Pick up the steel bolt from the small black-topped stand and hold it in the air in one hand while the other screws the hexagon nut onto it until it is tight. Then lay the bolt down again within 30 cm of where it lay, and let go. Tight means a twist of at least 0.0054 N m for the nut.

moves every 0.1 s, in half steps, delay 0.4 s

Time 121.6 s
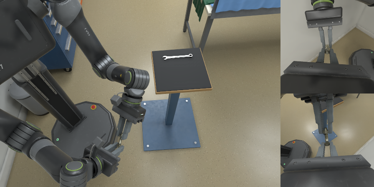C559 R471669296542572556586489450016e388652302 L474661302470569434430531564016e449661385

L497498499467572429510
L497500499479544457509
L498500501494516485500
L498498501
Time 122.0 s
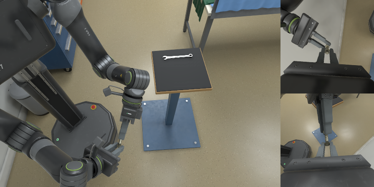C559 R471669296542572556586489450016e388652302 L474661302470569434504570571016e449661385

hold
hold
hold
hold
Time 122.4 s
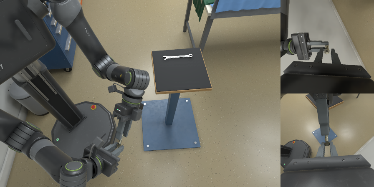C559 R471669296542571556586489450016e388652302 L474661302470569435551570550026e449661385

hold
L498498501514466531500
L498498501529432564500
L498498501534422573500
L498500501535422574500
L496498500535422574500
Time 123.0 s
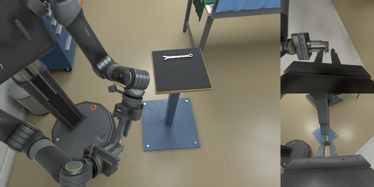C559 R471669296542571556586489450016e388652302 L474661302470569435551570551025e449661385

L496498500534422573500
L498498501534422573500
L498498501535422574500
L498498501535420574500
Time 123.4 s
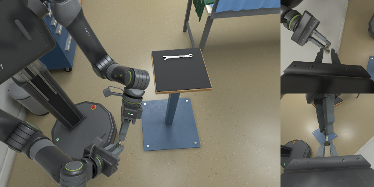C559 R471669296542571556586489450016e388652302 L474661302470569435477561576025e449661385

L498500501535420574500
L496500502535422574500
L496498502534422573500
L498498501534422573500
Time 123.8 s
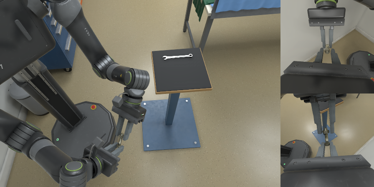C559 R471669296542571556586489450016e388652302 L474661302470569435415511551025e449661385

L497498499535422574500
L497498499535422574500
L498498501535422574500
L498498501535422574500
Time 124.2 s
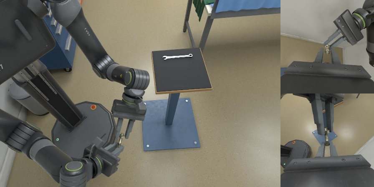C559 R471669296542571556586489450016e388652302 L474661302470569435413452490025e449661385

L496498502534422573500
L496498502534422573500
L498498501535422574500
L498498501535422574500
